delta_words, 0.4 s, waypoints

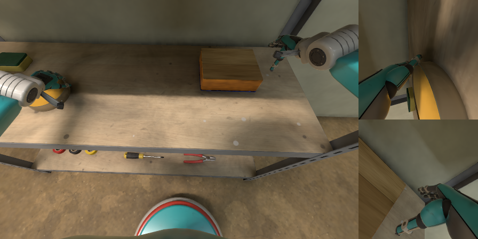R 270 271 366, -9 94 33, 9 -32 94, 63, tips 10 -8 81, 14 69 82, 3 70 83, -8 70 80, -19 69 68. L -396 345 305, -52 84 18, -18 10 -98, 11, tips 45 -58 57, 20 -77 77, 4 -82 82, -13 -77 78, -28 -65 67. Head 2 60. Camera 364, 0 87 50, 100 0 0

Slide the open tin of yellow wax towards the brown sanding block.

R right 0t500500500 L left 6 near 6 tipaway 0 close 1t499501500i501501500m500500500r500500500l499500500
